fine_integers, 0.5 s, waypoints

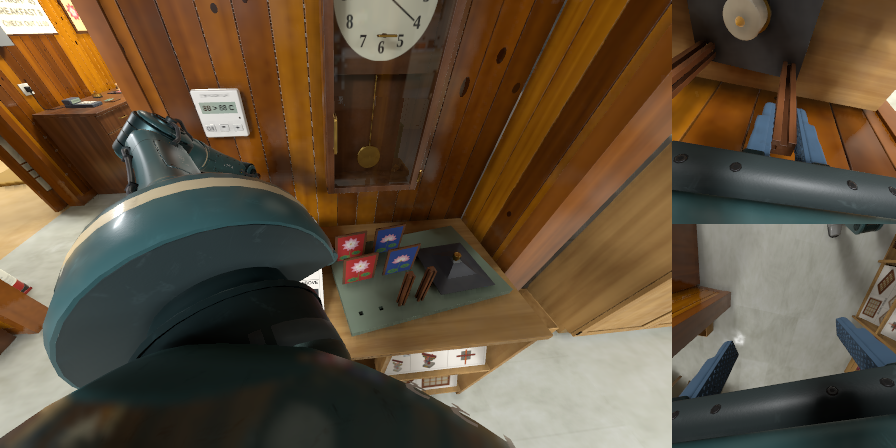R 229 -542 1137, 0 0 -100, 0 100 0, 110. L 166 780 888, 9 23 -97, -89 45 2, 21. Base. Head 59 41. Camera 73 72 1415, 39 64 -66, 86 -52 0
22920,-54169,113668,1,-31415,0,11000,16638,77985,88751,-15378,24957,2150,2097,0,0,0,10283,7215

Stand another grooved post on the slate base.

22919,-54174,113661,5,-31415,-5,11000,16595,77947,88863,-15390,24973,2130,4051,6,-4,1,10257,7211
